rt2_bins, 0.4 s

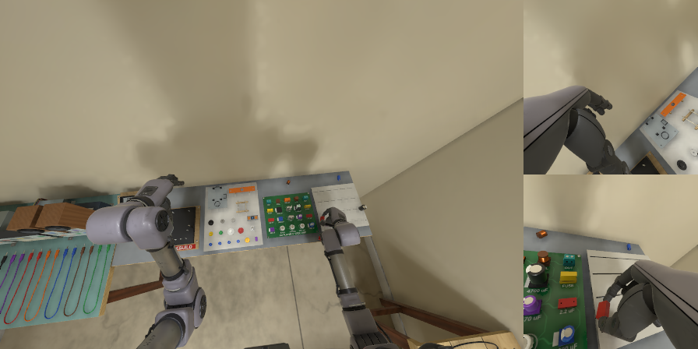R 368 -333 56, 2 22 -98, 82 -56 -10, 12, tips 15 27 124, 22 62 126, 5 45 64, -12 43 56, -28 40 51. L 427 265 373, 7 6 -100, -99 15 -6, 96, tips 15 12 123, 26 -105 124, 5 -106 125, -16 -106 122, -40 -102 103. Base. Head -6 64. Camera 221 -6 930, 43 -4 -90, -10 -100 0

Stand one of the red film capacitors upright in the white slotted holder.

0 136 124 129 110 143 76 255 129 128 129 128 128 128 128 128 128 128 128 128 128 128 128 128 128 128 128 128 128 0 128 128 128 128 128 128 128 128 128 128 128 128 128 128 128 128 128 128 128 128
